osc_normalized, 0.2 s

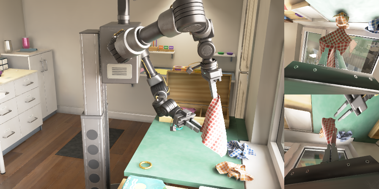R 472 -280 363, 25 5 -97, -18 98 0, 2. L 426 -231 174, 67 -71 -24, 73 69 0, 22. Base. Camera 209 -1473 742, -4 95 -31, 100 4 1

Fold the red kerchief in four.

[0.000, 0.000, 0.000, 0.000, 0.000, 0.000, 1.00, 0.029, -0.033, -0.011, 0.000, 0.000, 0.000, 0.60, 0.000, 0.000, 0.000]
